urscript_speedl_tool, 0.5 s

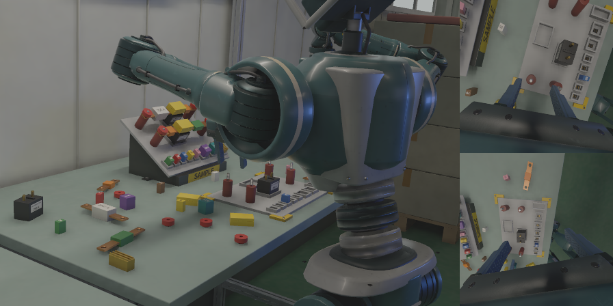R 253 219 1532, 0 100 0, 96 0 -27, 110. L 30 369 1426, 14 95 28, 87 2 -49, 58. Base. Camera 480, 2 24 97, 100 -7 0

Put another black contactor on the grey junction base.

speedl(in_tool([0.000, 0.000, 0.000, 0.00, 0.00, 0.00]), a=5) # right
rq_move(0) # right
speedl(in_tool([-0.190, -0.138, -0.060, 0.05, 0.09, -0.12]), a=5) # left
rq_move(121) # left
set_base([0.000, 0.000, 0.000])
